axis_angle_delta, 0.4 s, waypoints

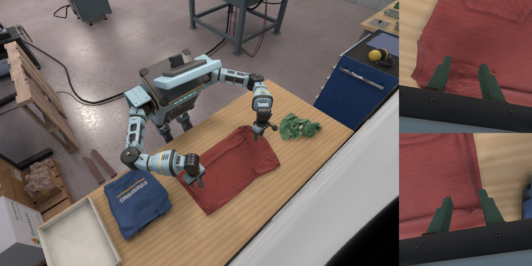R 575 -249 155, 8 1 -100, 1 -100 -1, 43. L 581 253 151, 8 1 -100, 2 -100 -1, 44. Base. Camera 957 -492 1207, -48 36 -80, 63 78 -3

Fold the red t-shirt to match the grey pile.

right position: 0.0 0.0 0.0; rotation: 0.37 0.91 0.20 0.1
left position: 0.0 0.0 0.0; rotation: 0.37 0.91 -0.18 0.1
base: 8.2 -0.3 0.2
